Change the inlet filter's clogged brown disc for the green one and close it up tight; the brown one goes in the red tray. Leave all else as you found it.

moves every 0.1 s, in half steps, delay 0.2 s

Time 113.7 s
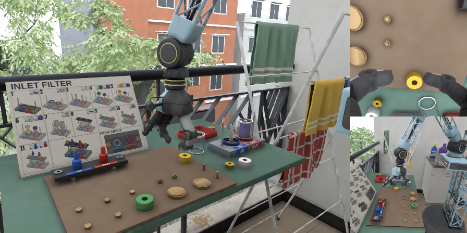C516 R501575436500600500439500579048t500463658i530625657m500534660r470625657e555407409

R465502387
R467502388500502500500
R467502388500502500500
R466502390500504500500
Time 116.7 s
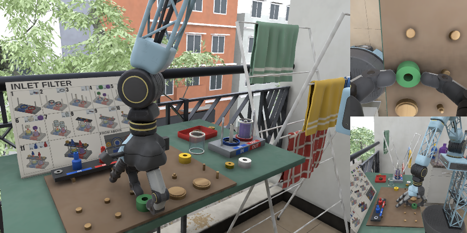C516 R485591387500600500443500582037t500468658i530625657m500529660r470625657e536419376

R500488500t500508497i500493506m500487495r500492506
R500462500t500509497i500492506m500487495r500492506
R502440501i500492506r500492506
R505430506i500492506r500492505
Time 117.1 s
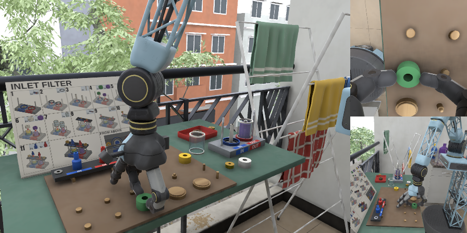C516 R485590387500600500443500582035t500469658i530618662m500527659r470617663e537418376

R515438519i500492505r500492505
R530454540i500492505r500492505
R548468563i500493505r500492505
R557472580498498499500i500492504r500492505
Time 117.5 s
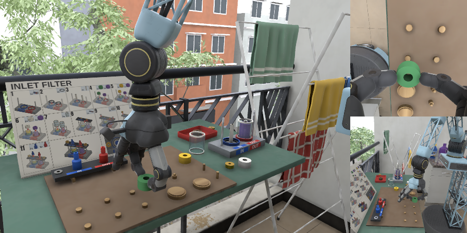C516 R487577389500600500443499582035t500469658i530608669m500527659r470608669e544409376

R565470590i500495503r500492504
R568470592i500500499
R569472590501498498500i500498501r500496502
R567472591
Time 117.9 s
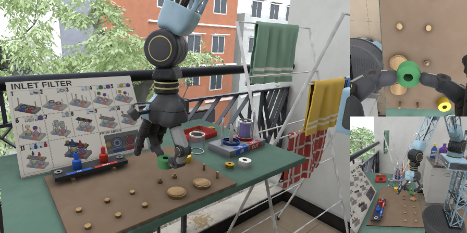C516 R498571405499600500442500581035t500469658i530600674m500527659r470598675e552402386

R566472593501498498500
R568470594
R568472592
R567472591500498500500
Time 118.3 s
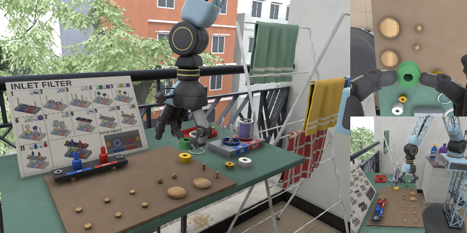C516 R512565424500600500441500581035t500469658i530599675m500527659r470596676e562396397

R567472589
R567470591
R567472589
R567472591501498498500
